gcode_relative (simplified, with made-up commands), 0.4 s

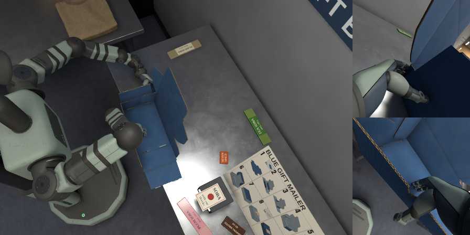R 384 -33 829, -28 1 -96, 96 -4 -28, 81, tips 13 -6 103, 18 89 104, 3 89 105, -10 91 102. L 533 106 868, -48 -87 -9, -85 45 27, 76, tips 12 4 105, 17 -84 105, 3 -84 105, -11 -84 102. Base. Camera 338 -502 2097, 20 33 -92, 90 -43 4

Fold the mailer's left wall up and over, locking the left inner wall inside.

T1 G91 G1 X0.0 Y-0.4 Z0.0 A0.0 B0.0 C0.0 S80.5
T1 M100 (thumb) 1.0 -0.5 -0.1
T1 M100 (middle) -0.4 1.2 -0.3
T2 G91 G1 X-2.1 Y-9.8 Z24.7 A4.3 B7.8 C3.7 S56.1
T2 M100 (thumb) -0.8 -6.0 0.5
T2 M100 (index) -0.1 2.8 0.5
T2 M100 (middle) 0.0 1.6 -0.1
T2 M100 (ring) 0.0 0.6 -0.1
